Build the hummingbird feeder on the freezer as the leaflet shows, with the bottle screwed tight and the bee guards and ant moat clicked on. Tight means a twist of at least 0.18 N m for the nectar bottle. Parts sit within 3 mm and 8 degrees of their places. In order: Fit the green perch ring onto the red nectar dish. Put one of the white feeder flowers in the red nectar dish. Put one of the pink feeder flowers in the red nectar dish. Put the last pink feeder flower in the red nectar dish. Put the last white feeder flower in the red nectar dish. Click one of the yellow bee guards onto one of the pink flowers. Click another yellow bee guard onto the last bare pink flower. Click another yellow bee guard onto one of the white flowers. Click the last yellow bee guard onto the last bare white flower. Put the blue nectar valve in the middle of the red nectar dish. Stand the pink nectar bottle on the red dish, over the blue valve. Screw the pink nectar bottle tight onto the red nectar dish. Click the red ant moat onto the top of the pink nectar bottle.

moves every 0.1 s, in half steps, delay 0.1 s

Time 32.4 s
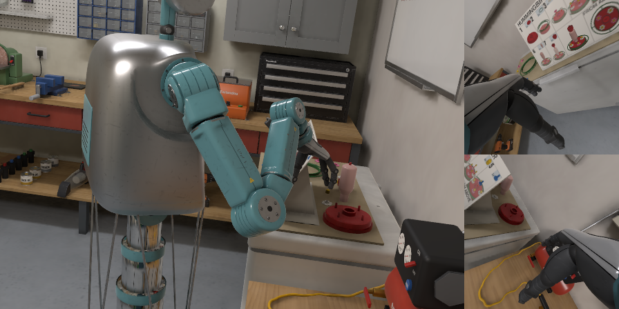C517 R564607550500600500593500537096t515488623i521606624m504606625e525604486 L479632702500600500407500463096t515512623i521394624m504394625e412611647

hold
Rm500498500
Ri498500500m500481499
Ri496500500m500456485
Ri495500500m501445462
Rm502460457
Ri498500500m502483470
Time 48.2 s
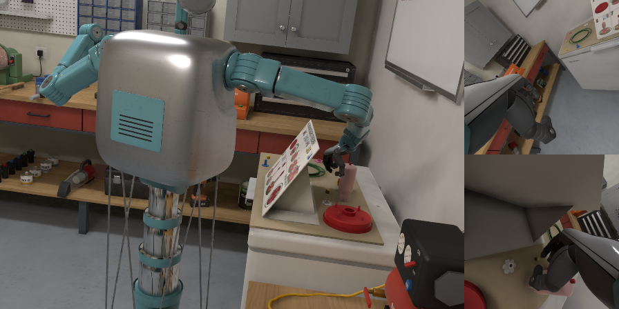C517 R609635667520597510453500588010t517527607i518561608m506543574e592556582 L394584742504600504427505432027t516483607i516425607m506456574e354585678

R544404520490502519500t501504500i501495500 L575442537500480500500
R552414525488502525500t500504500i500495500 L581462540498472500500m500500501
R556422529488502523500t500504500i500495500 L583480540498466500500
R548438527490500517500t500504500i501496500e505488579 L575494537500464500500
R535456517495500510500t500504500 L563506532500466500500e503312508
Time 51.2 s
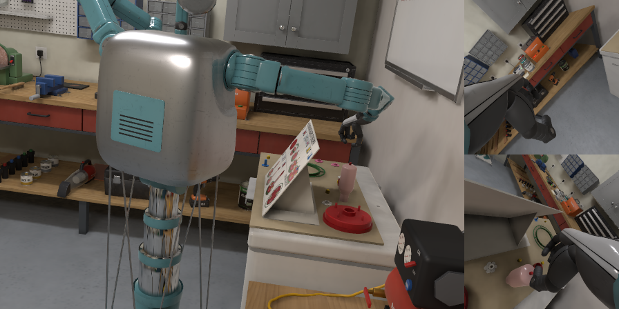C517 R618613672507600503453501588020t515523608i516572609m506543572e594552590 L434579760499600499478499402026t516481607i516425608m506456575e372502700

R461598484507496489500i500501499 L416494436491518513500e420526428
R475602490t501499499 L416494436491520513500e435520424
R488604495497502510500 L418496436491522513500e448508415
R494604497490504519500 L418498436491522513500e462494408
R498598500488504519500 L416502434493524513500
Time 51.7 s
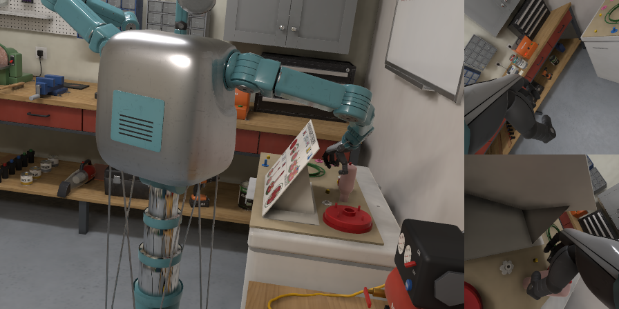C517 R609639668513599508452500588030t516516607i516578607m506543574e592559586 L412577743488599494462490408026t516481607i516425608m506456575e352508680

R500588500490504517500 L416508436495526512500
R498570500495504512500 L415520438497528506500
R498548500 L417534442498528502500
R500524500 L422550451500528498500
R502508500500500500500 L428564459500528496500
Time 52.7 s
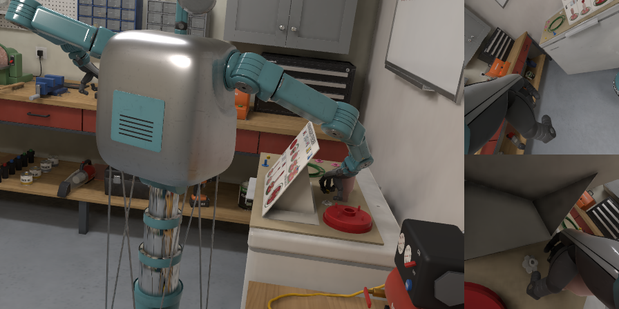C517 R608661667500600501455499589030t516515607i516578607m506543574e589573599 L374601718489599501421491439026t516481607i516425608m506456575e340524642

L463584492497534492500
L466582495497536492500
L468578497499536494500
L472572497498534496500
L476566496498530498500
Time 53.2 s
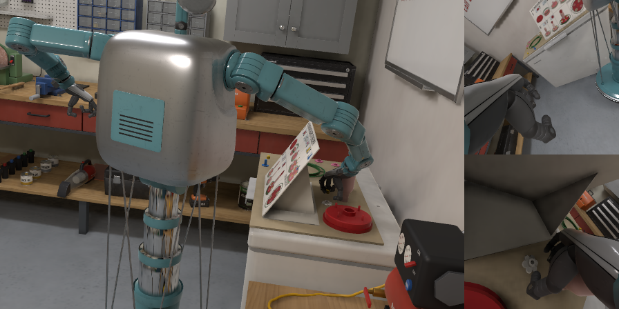C517 R608661667500600501455499589030t516515607i516578607m506543574e589573599 L364624716498600501405499468026t516481607i516425608m506456575e336542649

L480552498498524500500
L486534499500518500500
L492516499
hold
L500500498
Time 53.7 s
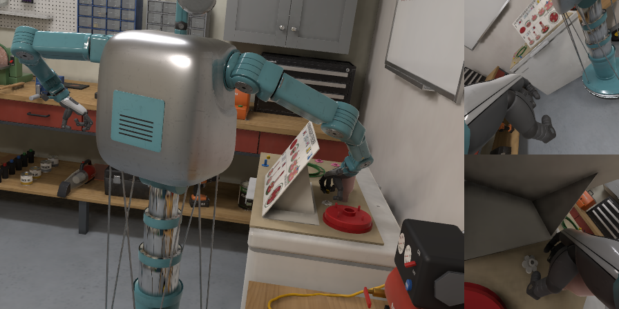C517 R608661668500600501455499589030t516515607i516578607m506543574e589573599 L360635716500600500401500487026t516481607i516425608m506456575e336548658

hold
hold
R500500500498506502500
R500502500498512502500
R500502500498514504500
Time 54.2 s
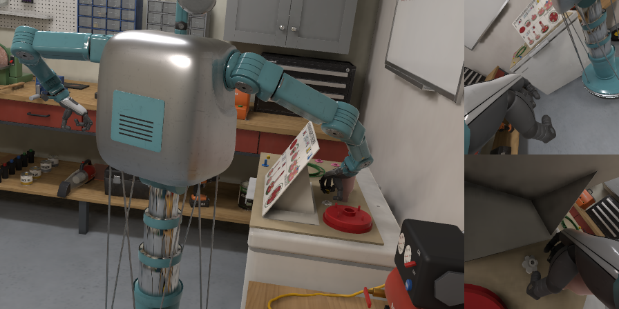C517 R608661668499600500457500590030t516515607i516578607m506543574e589573599 L360635716500600500401500486026t516481607i516425608m506456575e336548658

R498502498498516504500
R498502498500516504500e505490494
R498502498500516504500
R500502500500516504500
R498502500498516504500
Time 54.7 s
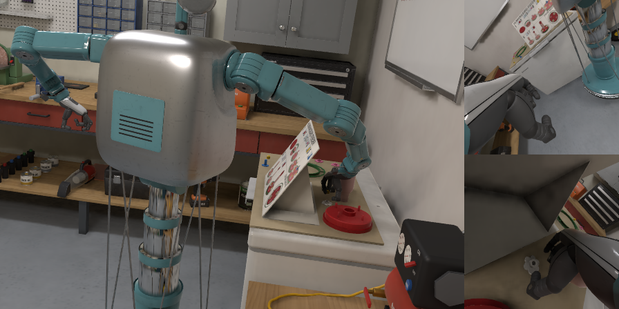C517 R608661667496600499471500596030t516515607i516578607m506543574e590571597 L360635716500600500401500486026t516481607i516425608m506456575e336548658

R498502500498516504500
R500502500500518504500
R500504498500518504500
R500504498500516504500
R498502500500516504500
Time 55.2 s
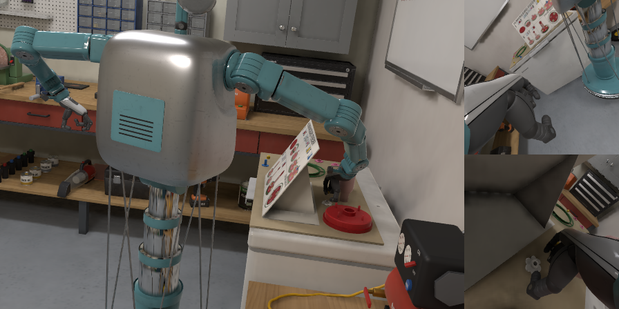C517 R608662667492600499487500599030t516515607i516578607m506543574e590571596 L360635716500600500401500486026t516481607i516425608m506456575e336548658

R498502500499516506500
R500502500499516506500
R500504498500516504500
R498504498500516504500
R498506498500516504500
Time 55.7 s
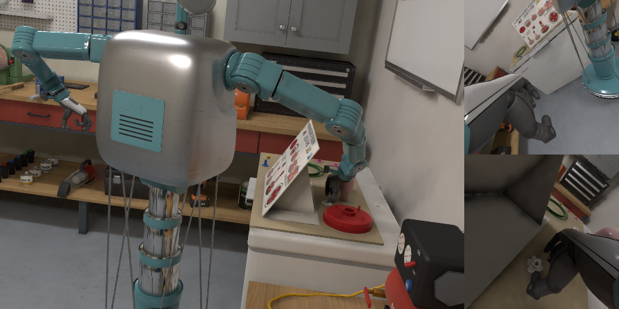C517 R607663667487599500502500600030t516515607i516578607m506543574e590570594 L360635716500600500401500486026t516481607i516425608m506456575e336548658

R500510498500516504500
R500516498500514502500
R498520500502508502500
R498520500
R500514500500500500500
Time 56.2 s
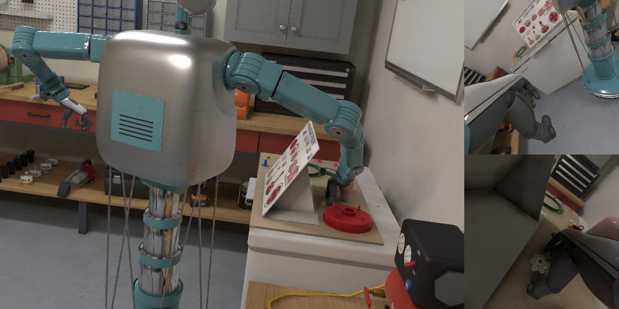C517 R607667666484599502513500599030t516515607i516578607m506543574e589571594 L360635716500600500401500486026t516481607i516425608m506456575e336548658

hold
hold
Rt500505499i500495500
hold
Ri500495500
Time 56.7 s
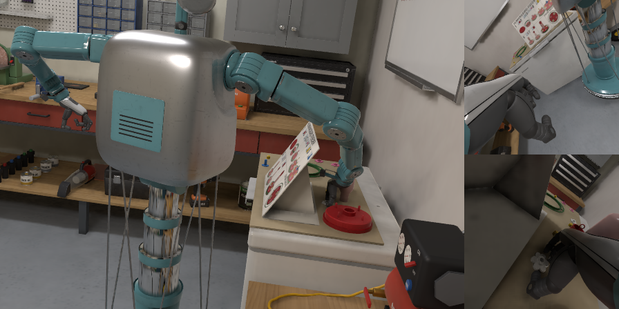C517 R607667666484599502513500599027t516517607i516576607m506543574e589573594 L360635716500600500401500486026t516481607i516425608m506456575e336548658

Rt500504500i500495501
Ri500495500
Ri501495500
R500500500t500499500i500499500
Rt500501499i501497498m500500498
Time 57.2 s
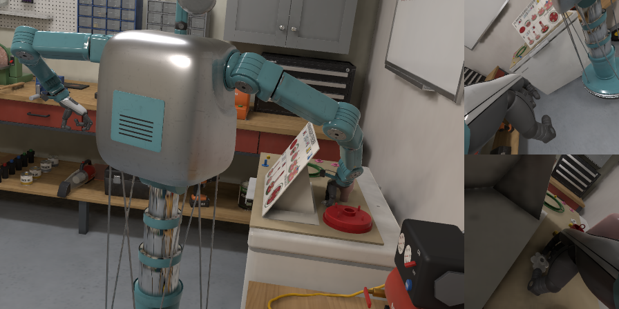C517 R607668667484599502513500599021t516521607i517570608m506543574e589573594 L360635716500600500401500486026t516481607i516425608m506456575e336548658

R500500500t500503499i501496498m500500497
Ri500497499m500500497
R500494500t500503499m500500497
R500484500m500500497
R500466500500496498500t500501500m500500497
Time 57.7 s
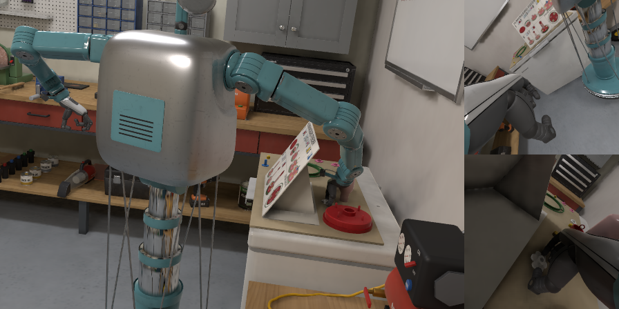C517 R607667667484599502513500599019t517522606i517569607m507543570e589573594 L360635716500600500401500486026t516481607i516425608m506456575e336548658

R498448500502490496500
R498430500507484495500
R496412500511480495500e511450465
R496398502513478493500
R496394502515476493500
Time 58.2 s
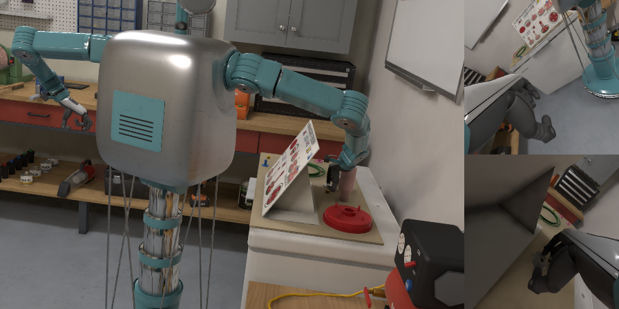C517 R606649667489599506500494600019t517522607i517569608m507543568e592563588 L360635716500600500401500486026t516481607i516425608m506456575e336548658

R496396502514476495500t500501499i501497499m500501499
R497396506511478495500t500502499i501496499
R497394512505478494500m500501498
R494396518496478496500t500503499m500500498
R490398523491478493500i500495498m500500497
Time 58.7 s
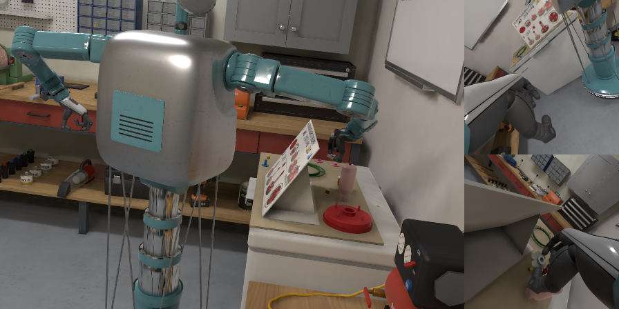C517 R606620669493599512478486597019t517523606i517569608m507544566e592553578 L360635716500600500401500486026t516481607i516425608m506456575e336548658

R485400533487478493500
R476406538487480493500m500501498
R464412539489482491500e508478541
R459426532493484493500
R460446524496488496500 L500500500
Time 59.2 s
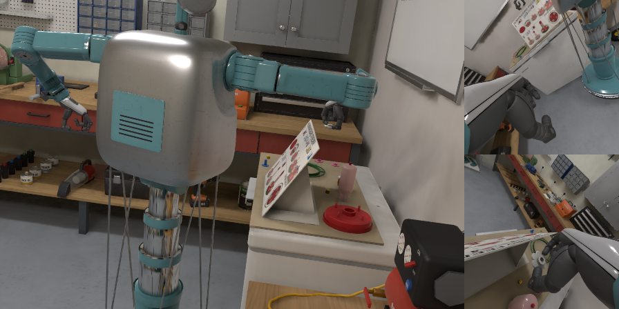C517 R599595677499600501460498592019t517523606i517569608m506545563e593548586 L360635716500600500401500486026t516481607i516425608m506456575e336548658

R470468515498492498500
R487486507
hold
hold
hold
B500501497
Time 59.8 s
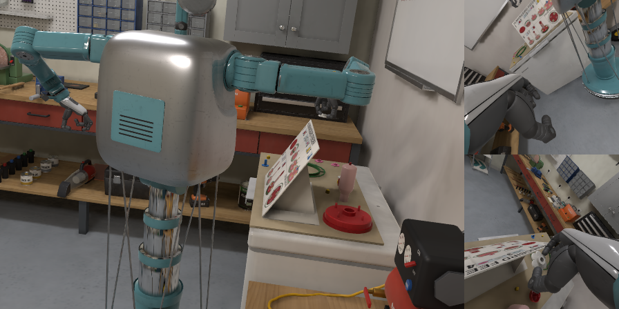C517 R594589680500600500456500590019t517523606i517569608m506545563e594546590 L360635716500600500401500486026t516481607i516425608m506456575e336548658

B501502492
B501504486
B501505481
B502507475
B503508470
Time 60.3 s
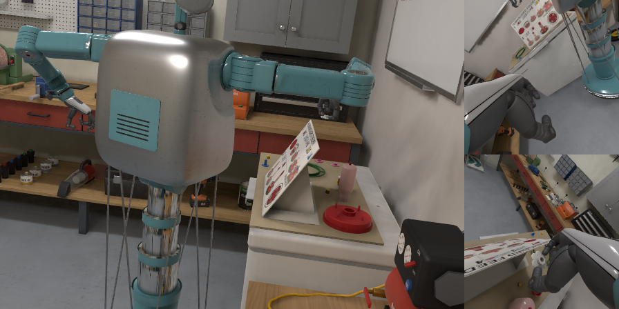C517 R596589674500600500460500592019t517523606i517569608m506545563e592546585 L364635722500600500400500491026t516481607i516425608m506456575e337548664

B503510464
B503511459
B504512455
B505513450
B505514445
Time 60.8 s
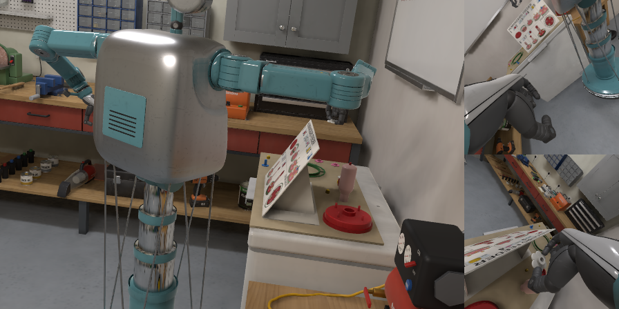C517 R599589657500600500475500597019t517523606i517569608m506545563e582546571 L377635740500600500400500507026t516481607i516425608m506456575e341548686

B505516441
B505517438
B506518434
B507518431
B507519428
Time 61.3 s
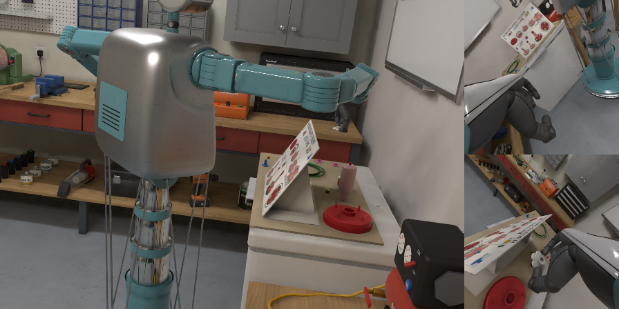C517 R598589630500600500499500600019t517523606i517569608m506545563e562546552 L403635765500600500405500531026t516481607i516425608m506456575e354548719

B507520425
B507521422
B507521420
B508521419
B508521418
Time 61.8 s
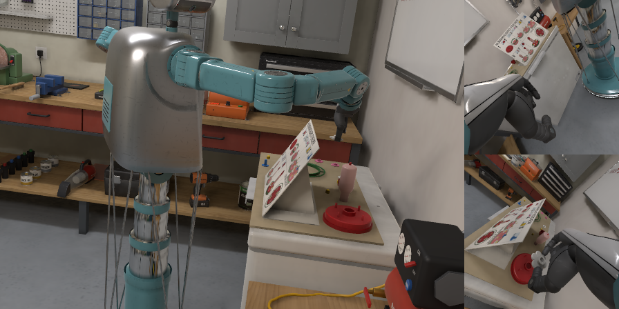C517 R589589598500600500529500596019t517523606i517569608m506545563e531546534 L442635785500600500418500558026t516481607i516425608m506456575e382548755

Rt498502499i501495498m500500499 B508522418
B508522417
B508522417
B508522417
B508522418
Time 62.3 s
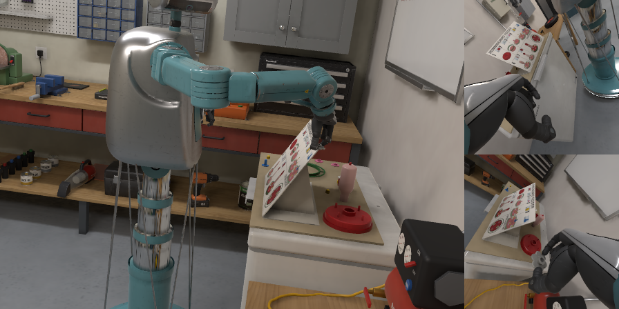C517 R569589569500600500558500581019t516523607i517570608m507545562e493546527 L489635792500600500441500581026t516481607i516425608m506456575e422548783

B507521419
B507521420
Rt500500499i501496498m500500501 B507521422
Ri501497499m500499503 B507520425
Rm500499504 B507519428
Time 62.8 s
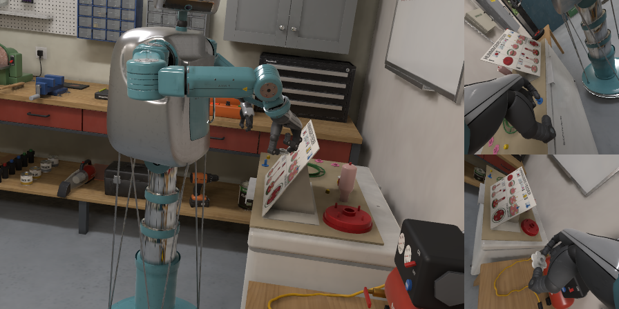C517 R541589548500600500580500560019t516523606i517569608m507545563e456546531 L534635785500600500469500595026t516481607i516425608m506456575e468548797

Ri500497499 B507518430
Rm500500502 B506518433
B506517437
B505516441
B505514445
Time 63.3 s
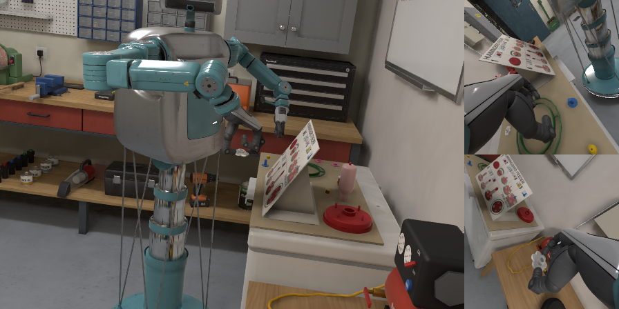C517 R514589538500600500593500537019t516522606i517569608m506544567e426546544 L569635769500600500494500600026t516481607i516425608m506456575e509548797

B504513450
B504512454
B504511459
B503510464
B502509469
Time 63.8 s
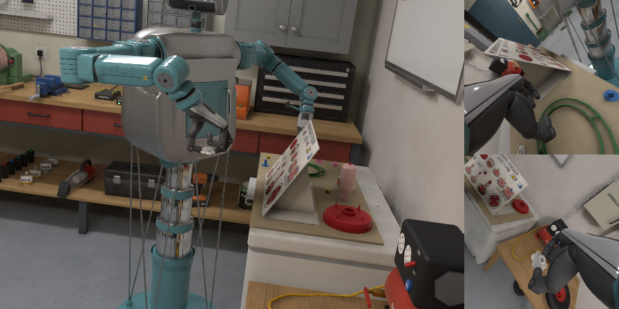C517 R494589535500600500598500519019t516522606i517569608m506544567e408546558 L589635752500600500513500599026t516481607i516425608m506456575e538548790

B502507474
B502505480
B501504486
B500502491
hold
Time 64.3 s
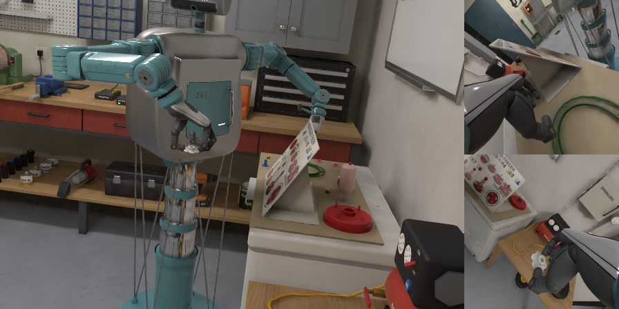C517 R485589535500600500599500511019t516522606i517569608m506544567e400546565 L598635743500600500521500598026t516481607i516425608m506456575e551548785

hold
hold
hold
hold
hold
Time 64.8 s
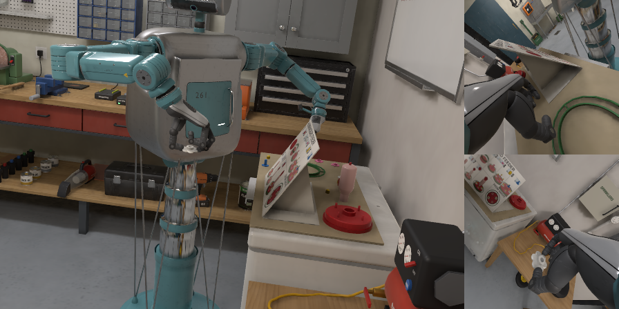C517 R484589535500600500599500511019t516522606i517569608m506544567e400546566 L598635743500600500521500598026t516481607i516425608m506456575e551548785

hold
R500504500e500510500 L500504500
R500516500e502534499 L500516500e501514498
R500534500e503556497 L500532500e503526497
R502548499e503568497 L500546500e505538495
R502556499e503574497 L500554500e505548495
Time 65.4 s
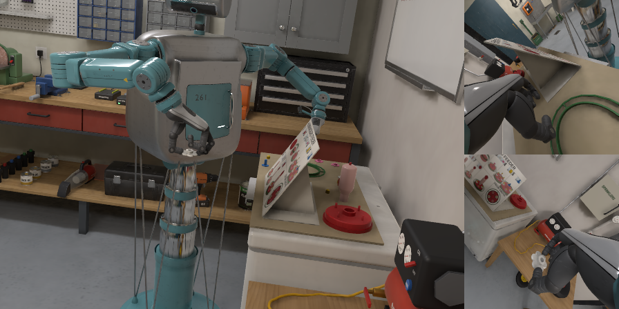C517 R484593535500600500599500511019t516522606i517569608m506544567e400552566 L598639743500600500521500598026t516481607i516425608m506456575e552551785

R499554498e503570497 L500554500e503548495
R500548500e503564497 L500548500e501544496
R500542500e503560497 L500542500e501542496
R500540500e503558497 L502540499e499542496
R500538500e503556497 L502538499e497542497
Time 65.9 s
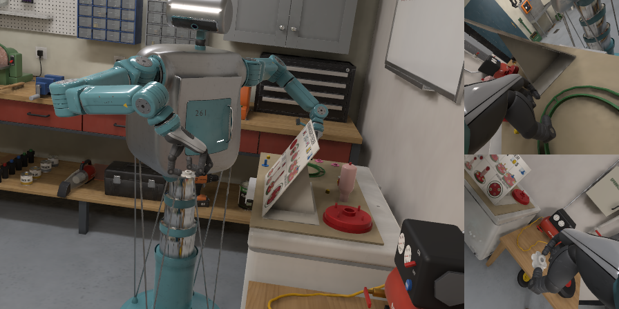C517 R484607535500600500599500511019t516522606i517569608m506544567e401570565 L598653743500600500521500598026t516481607i516425608m506456575e552563783

R501528502e505554497 L500528500e494536500
Re505540497 Le494520500
R498500501
hold
hold
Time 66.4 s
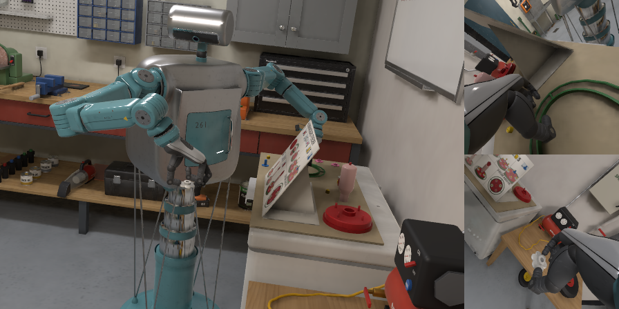C517 R484612535500600500599500511019t516522606i517569608m506544567e401582564 L598658743500600500521500598026t516481607i516425608m506456575e551570783

hold
E501499
E511499
E532499
E559498
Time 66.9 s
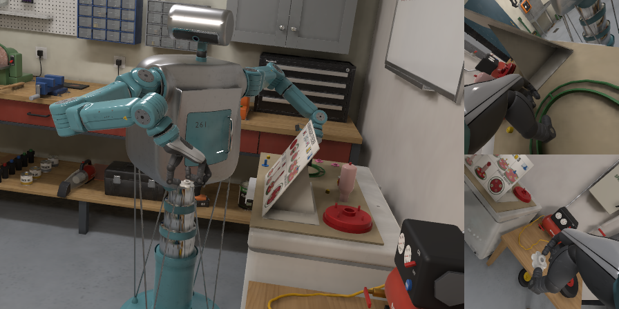C517 R484612535500600500599500511019t516522606i517569608m506544567e401581565 L598658743500600500521500598026t516481607i516425608m506456575e551570783

E588497
E614496
E636495
E653494
E662494
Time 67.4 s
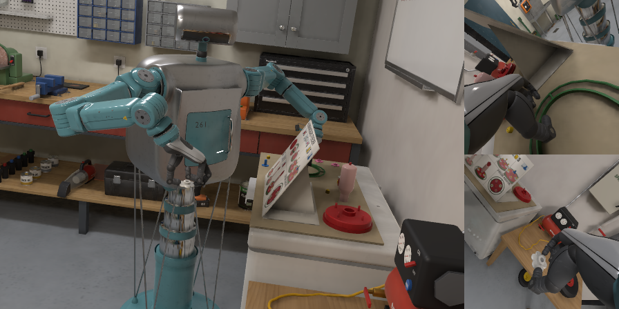C517 R484612535500600500599500511019t516522606i517569608m506544567e401581565 L598658743500600500521500598026t516481607i516425608m506456575e551570783

E665494
E660494
E648495
Rt501500500m500499501 E630495
E607496
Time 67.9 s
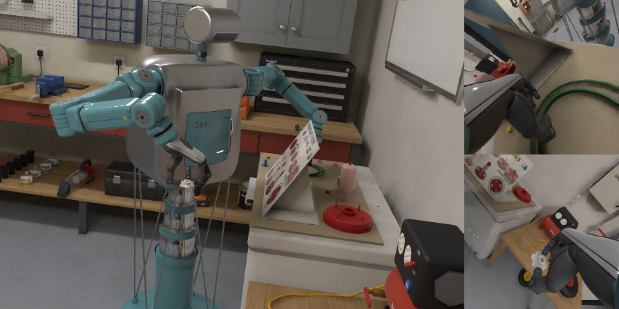C517 R484612535500600500599500511019t516522606i517569608m506544567e401581565 L598658743500600500521500598026t516481607i516425608m506456575e551570783

E579497
E548498
hold
hold
hold
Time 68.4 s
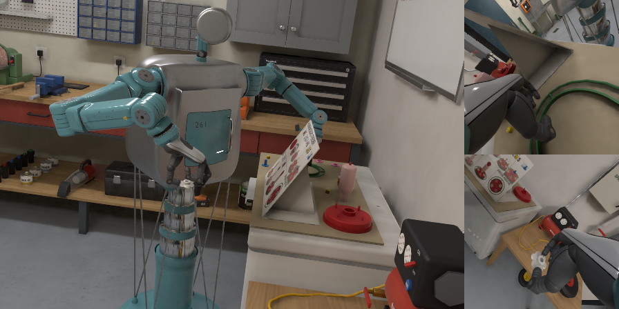C517 R484612535500600500599500511019t517522606i517569608m507543568e401581565 L598658743500600500521500598026t516481607i516425608m506456575e551570783

hold
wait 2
L496494494
L490488486500498500500
L480492474500496500500
L474502466500496500500
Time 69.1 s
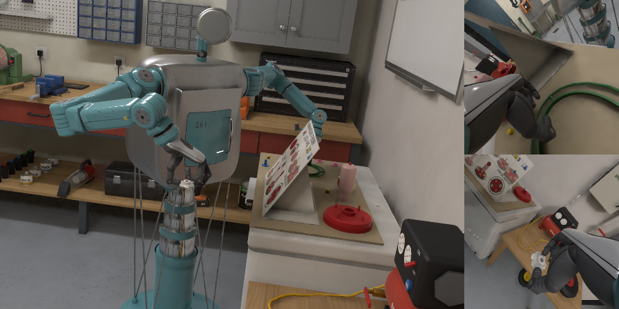C517 R484612535500600500599500511019t517522606i517569608m507543568e401581565 L597657742500600500520500598026t516481607i516425608m506456575e550569783

L476512472
L484516482500498500500
L494512492
hold
hold
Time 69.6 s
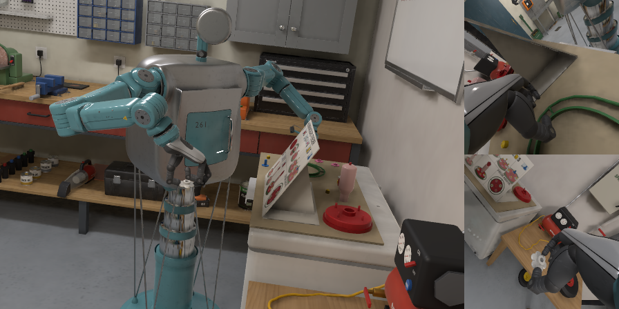C517 R484612535500600500599500511019t517522606i517569608m507543568e401581565 L592660736500600500518500598026t516481607i516425608m506456575e550568784

hold
L502512500
L502526502500498502500
L502532502
L500532500
